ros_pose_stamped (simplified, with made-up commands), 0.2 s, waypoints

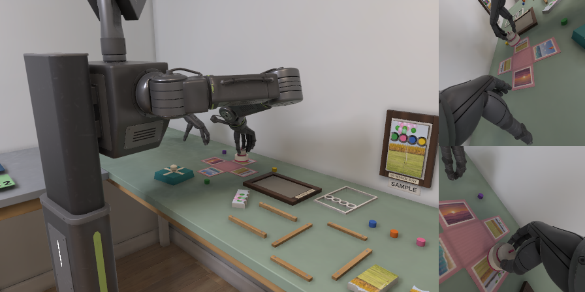R 525 -48 84, 0 -1 -100, 98 22 0, 28, tips 12 18 104, 18 60 106, 3 58 106, -10 52 103, -23 54 92. L 526 216 71, -4 10 -99, -44 89 11, 81, tips 13 10 103, 18 -89 104, 3 -90 105, -11 -90 102, -24 -88 86. Base. Camera -453 -875 480, 69 67 -28, 69 -72 -2
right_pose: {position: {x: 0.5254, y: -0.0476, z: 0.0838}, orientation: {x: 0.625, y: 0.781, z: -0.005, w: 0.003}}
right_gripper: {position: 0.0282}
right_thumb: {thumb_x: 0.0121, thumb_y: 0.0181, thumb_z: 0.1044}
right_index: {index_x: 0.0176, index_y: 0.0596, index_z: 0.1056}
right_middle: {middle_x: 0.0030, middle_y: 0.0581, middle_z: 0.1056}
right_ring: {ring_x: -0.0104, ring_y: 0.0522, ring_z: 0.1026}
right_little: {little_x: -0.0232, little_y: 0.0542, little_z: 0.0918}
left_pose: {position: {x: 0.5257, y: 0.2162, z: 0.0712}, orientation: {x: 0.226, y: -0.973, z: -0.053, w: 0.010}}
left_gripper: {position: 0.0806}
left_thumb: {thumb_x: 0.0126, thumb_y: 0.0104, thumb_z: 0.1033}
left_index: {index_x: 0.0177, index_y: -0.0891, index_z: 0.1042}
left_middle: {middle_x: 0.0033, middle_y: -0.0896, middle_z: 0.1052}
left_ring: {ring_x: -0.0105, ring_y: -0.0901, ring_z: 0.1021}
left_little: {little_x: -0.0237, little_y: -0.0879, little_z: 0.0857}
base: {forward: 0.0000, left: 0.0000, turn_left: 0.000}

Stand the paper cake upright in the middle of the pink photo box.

right_pose: {position: {x: 0.5246, y: 0.0131, z: 0.0664}, orientation: {x: 0.613, y: 0.790, z: -0.001, w: 0.001}}
right_gripper: {position: 0.0134}
right_thumb: {thumb_x: 0.0123, thumb_y: 0.0261, thumb_z: 0.1032}
right_index: {index_x: 0.0179, index_y: 0.0536, index_z: 0.1045}
right_middle: {middle_x: 0.0032, middle_y: 0.0560, middle_z: 0.1041}
right_little: {little_x: -0.0231, little_y: 0.0548, little_z: 0.0918}
left_pose: {position: {x: 0.5256, y: 0.2162, z: 0.0713}, orientation: {x: 0.226, y: -0.973, z: -0.052, w: 0.010}}
base: {forward: -0.0003, left: -0.0002, turn_left: 0.000}
